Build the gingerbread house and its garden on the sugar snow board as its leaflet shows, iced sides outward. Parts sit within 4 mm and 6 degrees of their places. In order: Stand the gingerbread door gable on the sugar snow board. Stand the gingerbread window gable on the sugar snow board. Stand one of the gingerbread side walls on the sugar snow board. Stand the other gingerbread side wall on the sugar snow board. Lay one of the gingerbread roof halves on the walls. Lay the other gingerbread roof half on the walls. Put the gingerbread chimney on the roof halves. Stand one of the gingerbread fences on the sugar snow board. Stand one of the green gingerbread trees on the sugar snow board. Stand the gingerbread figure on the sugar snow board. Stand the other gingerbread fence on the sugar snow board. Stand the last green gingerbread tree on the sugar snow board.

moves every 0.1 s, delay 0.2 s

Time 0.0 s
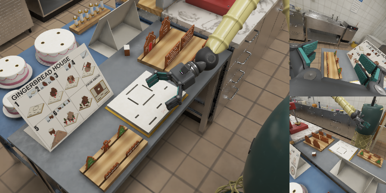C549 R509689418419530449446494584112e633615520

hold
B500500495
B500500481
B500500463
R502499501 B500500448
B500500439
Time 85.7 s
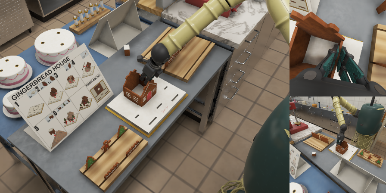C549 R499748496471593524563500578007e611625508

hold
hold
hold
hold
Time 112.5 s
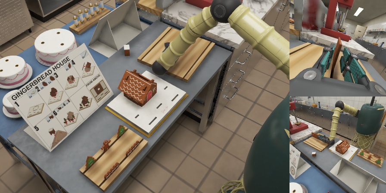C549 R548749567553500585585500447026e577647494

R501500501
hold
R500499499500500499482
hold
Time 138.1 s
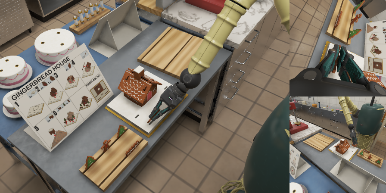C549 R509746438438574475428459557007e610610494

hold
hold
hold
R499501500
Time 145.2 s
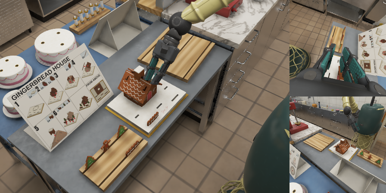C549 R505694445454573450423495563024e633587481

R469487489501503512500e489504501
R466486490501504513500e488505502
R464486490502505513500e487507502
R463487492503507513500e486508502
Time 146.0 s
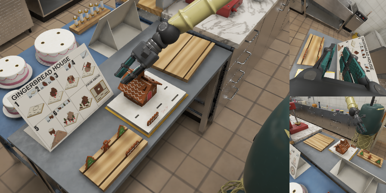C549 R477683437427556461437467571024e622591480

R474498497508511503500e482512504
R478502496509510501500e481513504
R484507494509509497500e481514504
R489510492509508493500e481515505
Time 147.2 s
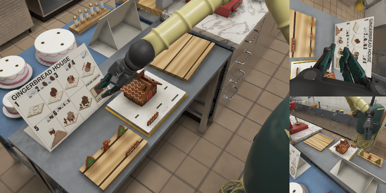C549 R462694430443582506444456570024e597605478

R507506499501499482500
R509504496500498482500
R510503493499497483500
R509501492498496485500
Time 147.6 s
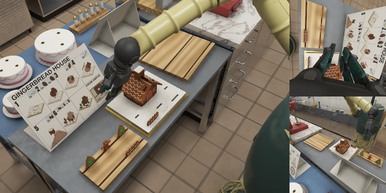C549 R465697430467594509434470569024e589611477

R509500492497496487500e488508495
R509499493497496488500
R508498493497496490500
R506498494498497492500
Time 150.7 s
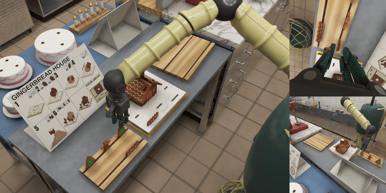C549 R472735424500600500421500562024e571634478

R500530500
R500534499500501500500
R500532500
R500524500
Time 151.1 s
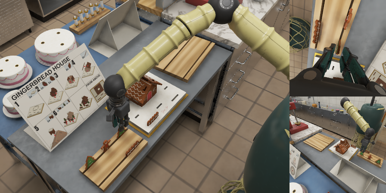C549 R472743424500600500421500562024e569638478

R500513500
R501506500
R501503500
hold
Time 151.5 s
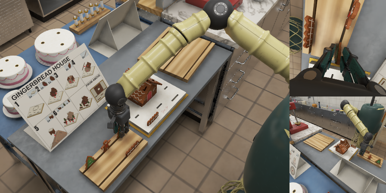C549 R472754424500600500422500562024e566644478

hold
R500500500500500500484
hold
hold
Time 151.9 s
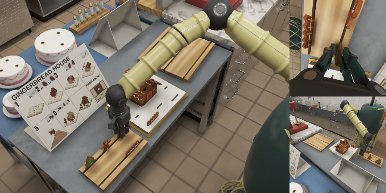C549 R472755424500600500422500562024e566644478

hold
hold
hold
R500494500
R500487500e503491498
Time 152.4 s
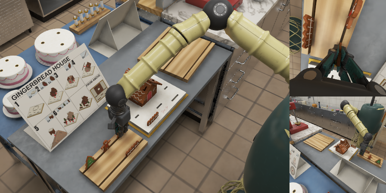C549 R472755424500600500422500562007e566644478

R502479501e506485498
R505474504502500501500e510480499
R513472514508500504500
R522475523514501507500
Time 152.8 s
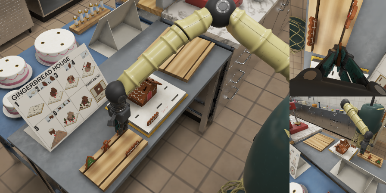C549 R472748425500600500422500562007e567641478

R530484530518502509500
R533496534519502509500
R529510532518502509500
R523519526515501507500
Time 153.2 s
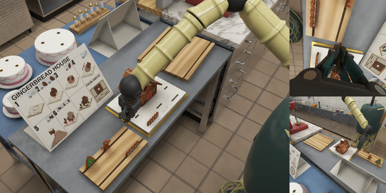C549 R482740436489597521424478561007e577623475

R515521515510501504500
R508517507
R503511502
R501504501501500500500
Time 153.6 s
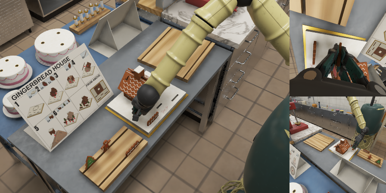C549 R491747445480590539428460557007e579613467

hold
hold
hold
hold
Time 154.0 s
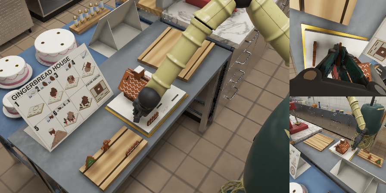C549 R491749445480590540428459557007e578614466

hold
R500500500
R500502500
R500504500499500500500
R500505500
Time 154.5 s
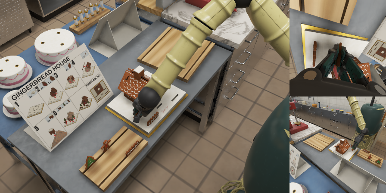C549 R491749446480590539428459557007e578614466

R500504500e497501497
R499503499
R499501499499499501500
R501501501496498503500
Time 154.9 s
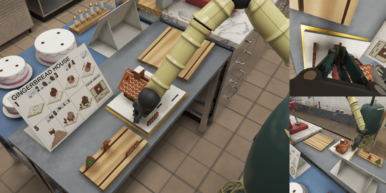C549 R491751446480590539428460557007e577615466

R502500503493496506500
R503500504492495507500
R504500503492496506500
R503500501494497503500
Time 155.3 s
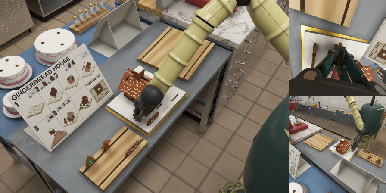C549 R491751446474591531428460557007e580615470

R502500501
R501501500498500497500
R499500501496500495500
R498500502494500493500
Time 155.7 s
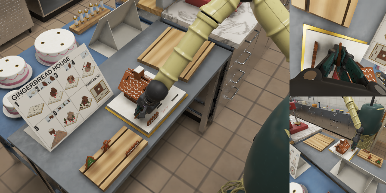C549 R493752447470592524428461557007e585615477

R497501503493500492500
R497501503493500492500
R497501502493500492500
R497502502493500492500
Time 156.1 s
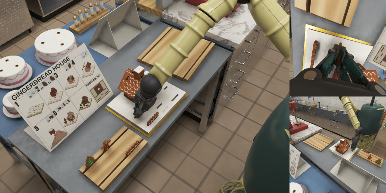C549 R492751448479597516425474560007e586620484

R497502503493500492500
R497503503494500492500
R497504502495500493500
R497504502495500494500
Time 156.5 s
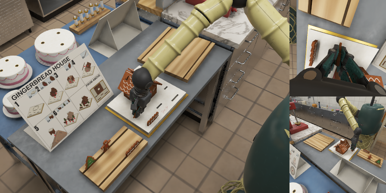C549 R490752449491599507422489562007e586629491

R498504502495500495500
R498504502497500496500
R499503500
hold
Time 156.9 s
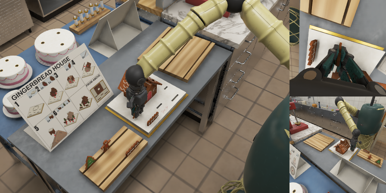C549 R489754450500600499422500562007e584637495

R500500500
hold
hold
R500500500500500500517
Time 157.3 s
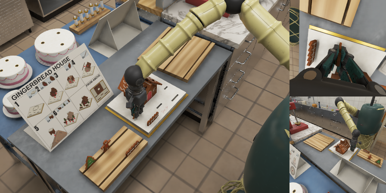C549 R489754450501600499422501562007e584638495

hold
hold
hold
hold
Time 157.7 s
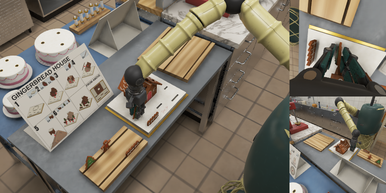C549 R489755450501600499422501562024e584638495

hold
R500493499e502493497
R500485499
R500473499
R500463499500500501500
R497454496497500503500
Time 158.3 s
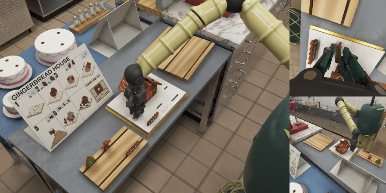C549 R489752450501600499422501562024e584636494

R493450490494500505500
R485459479489500508500
R478471468484500512500e508508513
R472486461482500514500
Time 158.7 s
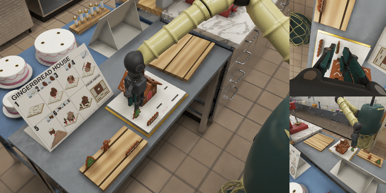C549 R487733448496600495422500562024e591629496

R470497457481500515500
R470513457480500516500
R472525461481500516500
R476533467483500514500
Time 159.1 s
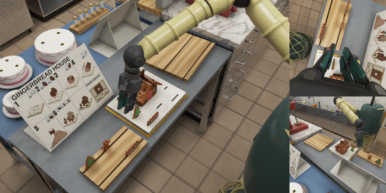C549 R477725432478593472422501562024e591636501

R480534472487500511500e487545507
R485528479492500507500
R489519485
R494510492
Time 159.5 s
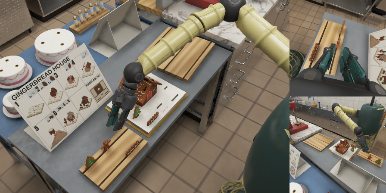C549 R466737418462579451421501562024e586656506

R499504497499501501500
hold
R501501500
hold
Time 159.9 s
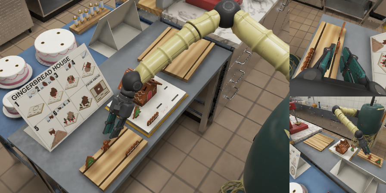C549 R463742414460576449422501562024e583661505

hold
R500500500
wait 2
R498503498
R497506495
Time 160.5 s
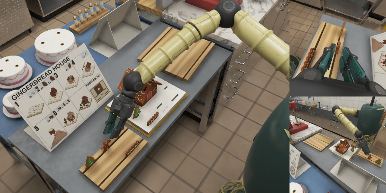C549 R464742414459576448422501563024e583661505

R494513491500499500500
R491517488
R489520487
R490519488
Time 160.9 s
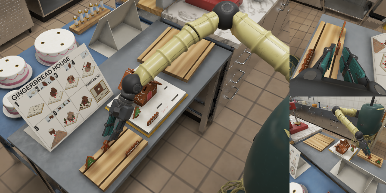C549 R462745412460576448422501562024e581663504

R493514490
R495506495
R498503497
hold
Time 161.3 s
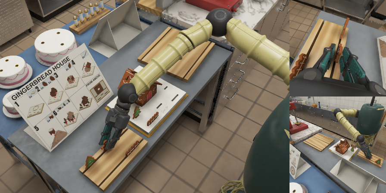C549 R458753407460576448421501562024e575669500

R500501499
hold
R500500500500500500484
hold
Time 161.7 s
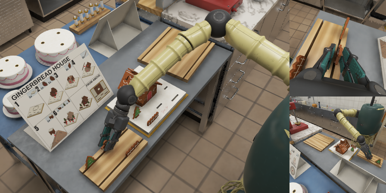C549 R458754406460576448421501562024e575669499

hold
hold
hold
hold
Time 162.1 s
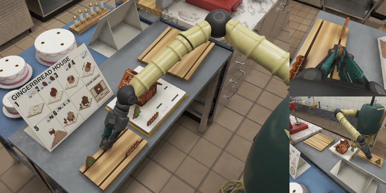C549 R458754406460576448421501562007e575669499

R500492500
R501485500
R504478502e507482502
R509476507501500501500e511479505
R521480518502500502500e522478514
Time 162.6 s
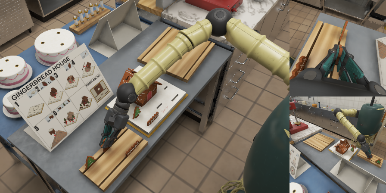C549 R458750406460576448421501562007e575668499

R534488530504500502500
R543494539506500504500
R548497542508501506500e546460519
R550499543510501506500e547453513
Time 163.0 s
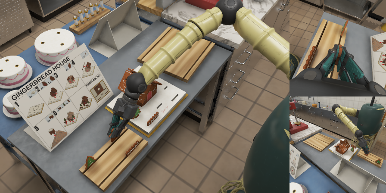C549 R468743416457576452422495562007e584657505

R550498543510501506500e546449506
R550499544510500506500e544447498
R549500543510500506500e539444488
R541500536509501505500e527447480
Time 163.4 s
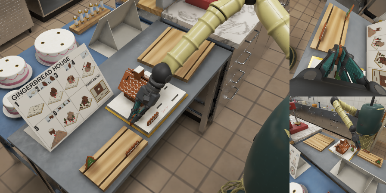C549 R489742435448577463424479562007e604638511

R533499528507501504500e525469492
R529500525506500503500e534499515
R531504528505500502500e540514526
R535506531505501502500e544514525
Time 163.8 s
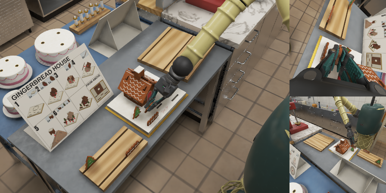C549 R506741449442576472427466559007e618618507

R530508525504501502500e537516521
R517513514502500501500e522519517
R506514507
hold
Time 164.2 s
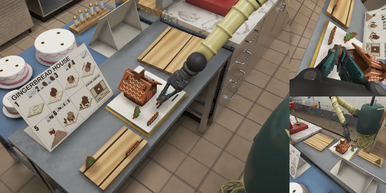C549 R519744461439575477429460558007e637626518

R500501499
R501499498
hold
hold
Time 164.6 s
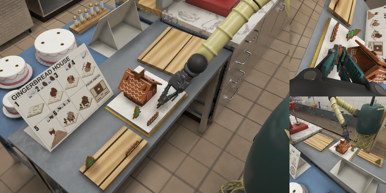C549 R520747462439576477428460557007e638630521

hold
hold
R499501500
R499504500
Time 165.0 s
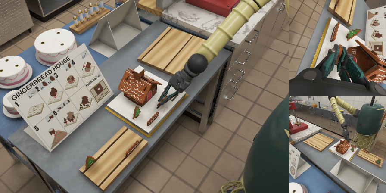C549 R520747462439576477428460557007e639630521

R499506500
R499505501
R500505501500499500500
R500504499
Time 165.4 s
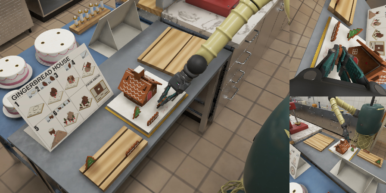C549 R519749462439576477428460557007e638632522

R499502498
R499501499499500501500
R500501501496498503500
R501501502495497504500
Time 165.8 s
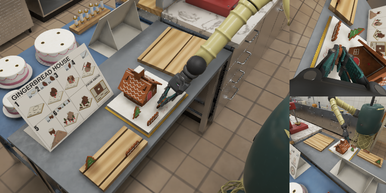C549 R519750462439576476428460557007e637633523

R502501503495497504500
R503501501496498503500
R502500500497499501500
R501501498497499499500
